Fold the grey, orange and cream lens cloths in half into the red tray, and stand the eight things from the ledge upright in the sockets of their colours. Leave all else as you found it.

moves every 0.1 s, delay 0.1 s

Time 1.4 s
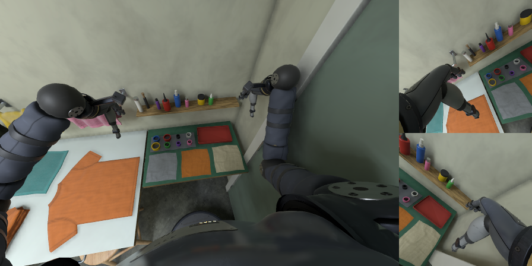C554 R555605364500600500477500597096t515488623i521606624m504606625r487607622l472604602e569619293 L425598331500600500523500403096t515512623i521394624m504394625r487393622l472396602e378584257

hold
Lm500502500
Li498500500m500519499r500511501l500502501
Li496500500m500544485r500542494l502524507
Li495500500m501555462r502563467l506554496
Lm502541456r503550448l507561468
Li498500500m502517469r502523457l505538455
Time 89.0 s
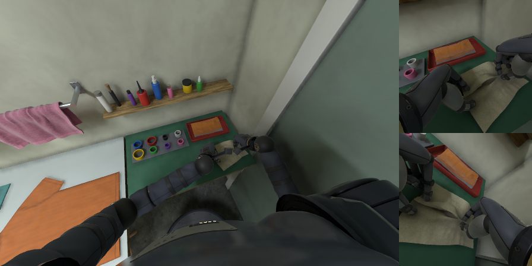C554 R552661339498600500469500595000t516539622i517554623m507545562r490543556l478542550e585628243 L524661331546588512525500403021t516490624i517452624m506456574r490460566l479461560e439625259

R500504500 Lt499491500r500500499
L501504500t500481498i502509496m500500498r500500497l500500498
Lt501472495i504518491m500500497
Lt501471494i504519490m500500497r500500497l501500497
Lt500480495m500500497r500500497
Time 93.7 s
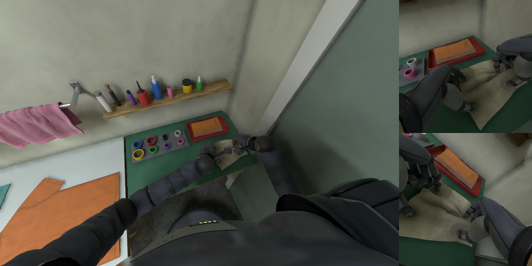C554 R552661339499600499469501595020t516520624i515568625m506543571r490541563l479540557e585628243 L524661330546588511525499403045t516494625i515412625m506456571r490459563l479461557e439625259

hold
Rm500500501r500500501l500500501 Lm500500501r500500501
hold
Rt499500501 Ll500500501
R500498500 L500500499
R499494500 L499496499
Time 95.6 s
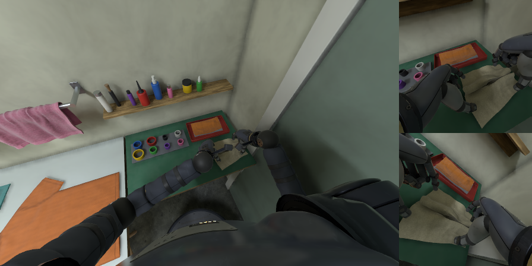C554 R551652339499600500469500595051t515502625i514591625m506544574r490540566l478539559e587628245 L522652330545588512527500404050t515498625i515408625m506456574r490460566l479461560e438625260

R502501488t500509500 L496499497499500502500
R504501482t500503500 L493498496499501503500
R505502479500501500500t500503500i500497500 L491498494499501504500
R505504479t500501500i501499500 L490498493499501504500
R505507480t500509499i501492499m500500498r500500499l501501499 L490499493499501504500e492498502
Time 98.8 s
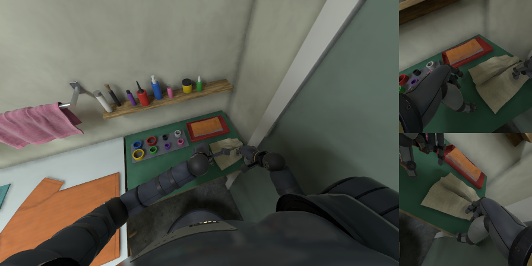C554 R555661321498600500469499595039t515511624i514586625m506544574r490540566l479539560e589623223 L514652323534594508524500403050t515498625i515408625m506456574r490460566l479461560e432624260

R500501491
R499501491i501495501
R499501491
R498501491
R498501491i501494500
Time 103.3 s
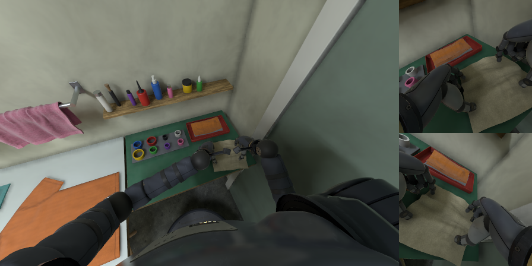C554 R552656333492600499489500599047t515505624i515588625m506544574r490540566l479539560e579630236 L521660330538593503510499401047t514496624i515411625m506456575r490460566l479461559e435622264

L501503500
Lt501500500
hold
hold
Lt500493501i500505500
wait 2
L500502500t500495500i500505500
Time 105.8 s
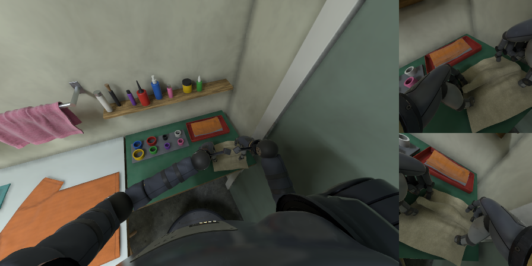C554 R552656333492600499489500599047t515505624i515588625m506544574r490540566l479539560e579630236 L521661330538592503510499401015t517476623i517436623m506456572r490460563l479461557e435623264

L500501500t500487497i501510498m500500497l500500498
L500501500t499498501i500502501m500500497r500500497l500500498
Lt499503502i500498502m500500497l500500498
L500502500t499500501i500501501m500500497r500499497l500499498
Lt499496500i500505499m500500497l500499498
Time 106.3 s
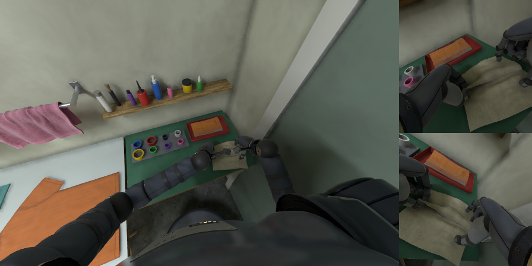C554 R552656333492600499489500599047t515505624i515588625m506544574r490540566l479539560e579630236 L521661330538593504511500401000t517461621i517445622m506456567r490460559l479460554e435623263

L501503499t500493498i501509497m500500497
Lt500490497i502511496m500499498r499499499l500499499
L500503500t501488496i503514495l500499499
Lt501486495i503516494m500499499
Lt501485494i502516493r500499499
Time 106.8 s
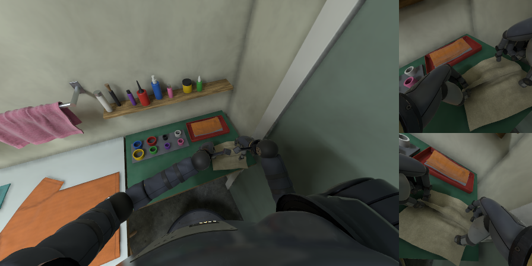C554 R552656333492600499489500599047t515505624i515588625m506544574r490540566l479539560e579630236 L522661330538593504510500401000t517461622i518446623m507456563r490458557l478459551e435623263

Lt500484494i501517492
Lr500499499
Lt501483493
L499503499
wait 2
L500500500500500500500
hold
Li503518492
hold
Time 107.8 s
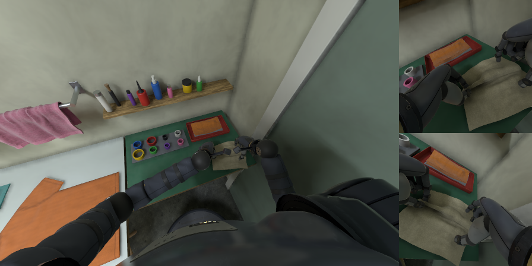C554 R552656333492600499489500599047t515505624i515588625m506544574r490540566l479539560e579630236 L522661330538592504510500401000t516461622i517447623m507455563r490457556l478458551e435623263

Lt501484494i502516493
L499501500t499493498i499506497m500501504r500500503l501501502
L499502499501500501500t498506501i498492501m500501509r500501504l501502505
L499502498t498513502i497486502r500502508l501502507
L500501497t498514502i497485502m500500504r500501504l500501506
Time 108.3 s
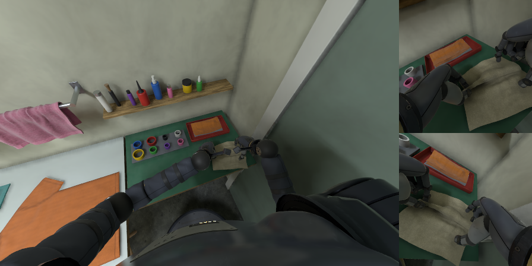C554 R552656333491600499489500599047t515505624i515588625m506544574r490540566l479539560e579630236 L522661330538593504510501401000t517461622i517446624m507456567r490458558l479460553e435623263

L500501496t498515502i497487501m500500502
L500502496501500500500t498512502i498490501m500500502r500500502l500500502
L500503496r500501503
L500503495t498508501m499500502
L500503494t498509501i500502500
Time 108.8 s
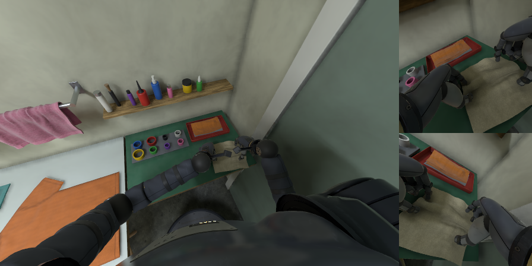C554 R552656333492600499489500599047t515505624i515588625m506544574r490540566l479539560e579630235 L522660329538592506510502401015t516472624i514428626m507456573r490459565l478461559e435623262

L501503493i501504499
L501503493t499501500i501505499
L501503493t499494499i501508498m500500499r500500499l500500499
L500503494t500489498i501512498m500500497r500500497l501500497
L500503496t501486496i502515496
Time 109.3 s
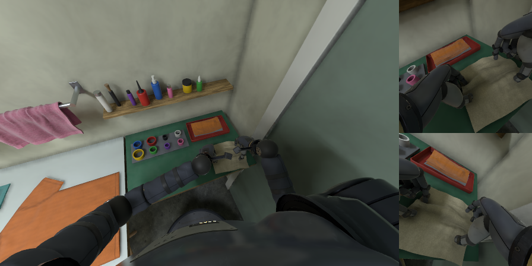C554 R552656333492600499489501599047t515505624i515588625m506544574r490540566l479539560e579630235 L522660326538592506510502401012t516471623i515432625m506456574r490460566l478461559e435624261

L500502497t500490497i501510497m500500497r500500497l501499497
Lt499496500i500502500m500500497r500500497l501500498
L500500499t499505502i499495502m500500497l500500498
Lt499506502i499495502m500500497r500499497l500500498
Lt499505502i499497501r500499499
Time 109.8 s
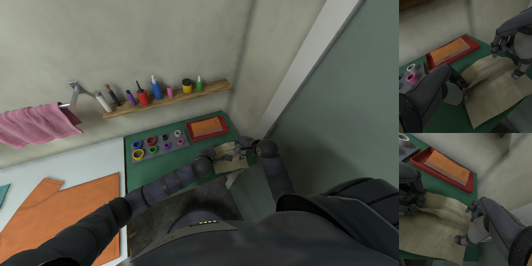C554 R552656333492600499489501599047t515505624i515588625m506544574r490540566l479539560e579630235 L522661325537593506510502401000t516460621i516443623m506456569r490460561l479460555e434624260

Lr500498500l500499500
Lt499504502i500498501m500500501r500499501
Lm500500502r500500502l500500502
Lt499505502i500498501
L500500499499498501500t499510502i499493501m500500502r500500502l500501502
L500498499498496502500t499517502i499487501m500500505r500500502l501501503
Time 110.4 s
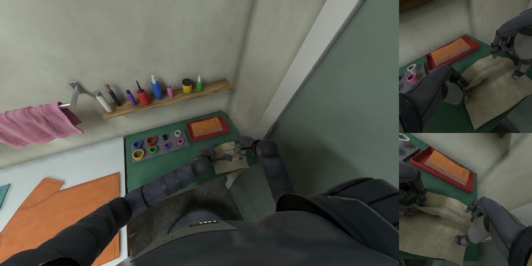C554 R552656333492600499489500599047t515505624i515588625m506544574r490540566l479539560e579630236 L522661325537593506511502401000t516463623i516439625m506456569r490459562l478460556e434624260

L501497499498495502500t499519501i499486500m500500505r499500503
L501497500499496501500t499516500l500500502
Lt500507500r500500502
L500499500500499500500t500502500m500500501l500500501
L500500498r500501501
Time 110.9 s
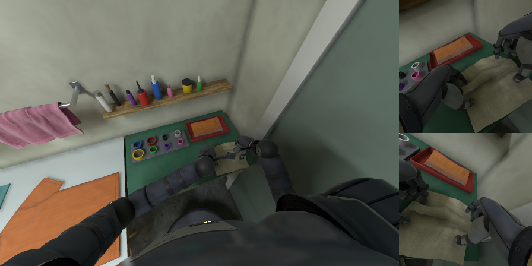C554 R552656333491600499489500599047t515505624i515588625m506544574r490540566l479539560e579630236 L522660325535594506517500401029t515484625i515424625m506457574r490459565l478461559e437625260

L501500496
L501501494
L500501494
L500501495
L500500497
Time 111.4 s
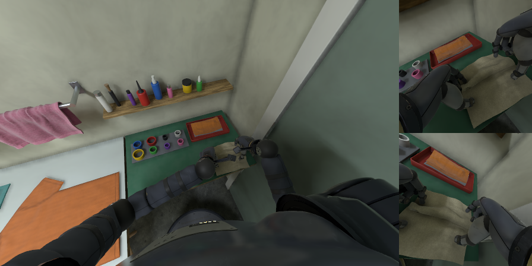C554 R552656333492600499489500599047t515505624i515588625m506544574r490540566l479539560e579630236 L522660322535594506517500401028t515484625i515424625m506457574r490460566l479461560e437625258

L500500498
hold
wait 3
L501501500
L501503500
L501503500
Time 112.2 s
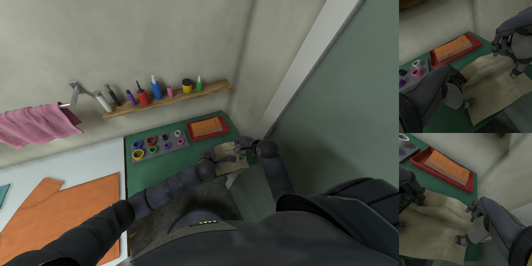C554 R552656333492600499489500599047t515505624i515588625m506544574r490540566l479539560e579630235 L522660321535594506517500401028t515484625i515424625m506457574r490460566l479461560e437626258

L501504500
Lt500499500
L500503500
hold
hold
Lt501499500
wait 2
Lt501495500i500505500
hold
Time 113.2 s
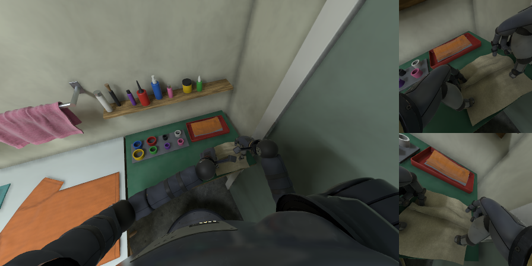C554 R552656333492600499489500599047t515505624i515588625m506544574r490540566l479539560e579630236 L523660322535593506517499401028t515483624i515424625m506457574r490460566l479461560e438626258

hold
Lt500495500i500504500
L500504501t500494500i500504500
Li500504500
L500503501i500505500
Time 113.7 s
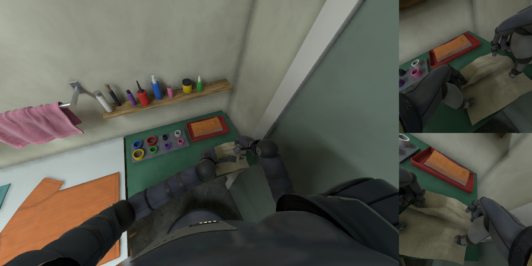C554 R552656333492600499489500599047t515505624i515588625m506544574r490540566l479539560e579630236 L523660322535593505517499401024t514482625i515430625m506457574r490460566l479461560e438626258

Lt501493499
Li500505500
Lt501493500i500505500
Lt500494500i500505500
Lt500495500i501506500
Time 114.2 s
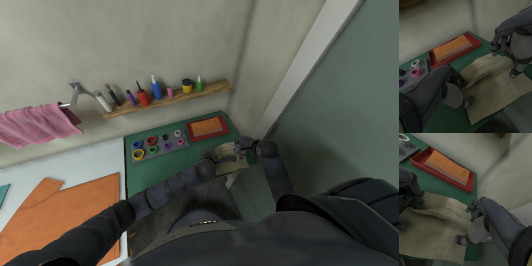C554 R552656333492600499489500599047t515505624i515588625m506544574r490540566l479539560e579630236 L523660322535593506517500401017t515478624i515435626m506457574r490460566l479461560e438626258

L500504500t500493500i501506500
Li501506500
L499503501t500492500i500506500
Lt500491499i500506500
Lt500489499i501506499
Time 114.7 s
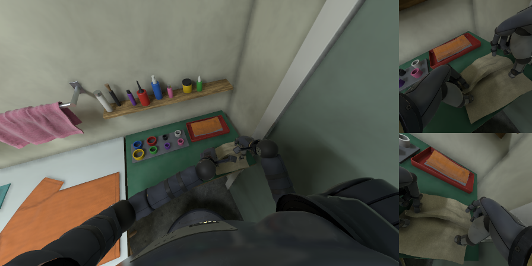C554 R552656333492600499489500599047t515505624i515588625m506544574r490540566l479539560e579630236 L523660322535593505517499401011t515476626i516444626m506457574r490460566l479461560e438626258

Li501507498
Lt500489499
Lt499489498
Lt499489499
Lt499490499
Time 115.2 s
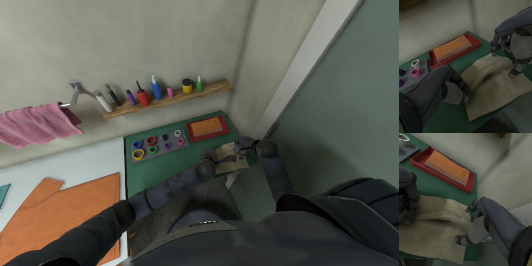C554 R552656333492600499489500599047t515505624i515588625m506544574r490540566l479539560e579630236 L523660322535593505517499401000t516469626i517452624m506457574r490460566l479461560e438626258

Lt499490499
Lt499488498
Lt499487498i499497501
Lt500486496i501504499m500500499
Lt501477492i503515494m500500497r500499498l500500498
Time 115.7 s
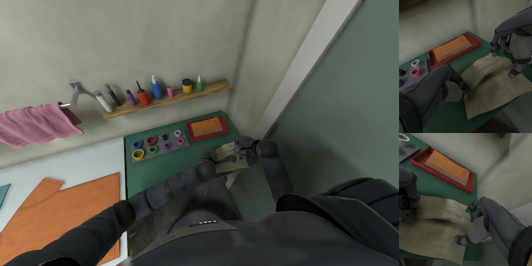C554 R552656333492600499489500599047t515505624i515588625m506544574r490540566l479539560e579630236 L523660322536593506517499401000t516465627i517449625m506457574r490460566l479461560e438626258

Lt502470487i505525488r500500497l501500497
Lt502469487i504525488m500500497r500500497
Lm500500497r500500497l501499497
Lm500500497r500500497
Lt502468487m500500497l500500498
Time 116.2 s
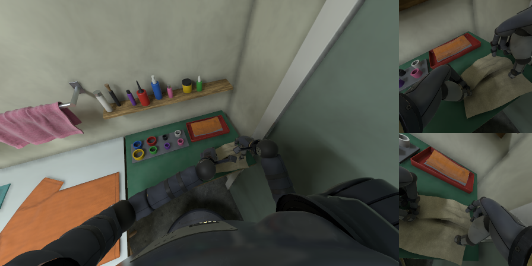C554 R552656333492600499489500599047t515505624i515588625m506544574r490540566l479539560e579630236 L523660322536593506517500401000t516463626i517450625m506456570r490460562l479460556e438626258

L499504501m500500497r500499497l500500498
Lm500500497l500500498
Lm500500497r500499497l500499498
Lm500500497l500499498
Lm500499498r500499498
Lm500499498l500499499
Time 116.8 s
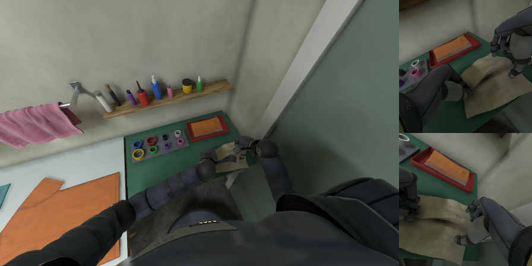C554 R552656333492600499489500599047t515505624i515588625m506544574r490540566l479539560e579630236 L523660322535593506517500401000t516463626i517449625m506456564r490459557l478459552e438626258

Lm500499499r500499499l500499499
Lr500499499
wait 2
R500503501
R500505502500499500500
R500508502500498500500
R500510502
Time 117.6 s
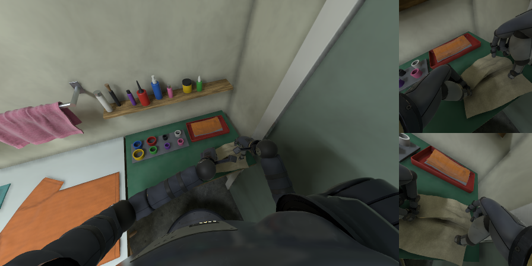C554 R552657333492600499489500599047t515505624i515588625m506544574r490540566l479539560e579630236 L523660322536593506517500401000t516463626i517449625m506455563r490457556l478458551e438626258

R500510501500499500500
R500507501500499500500
hold
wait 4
L500500501500500500500
hold
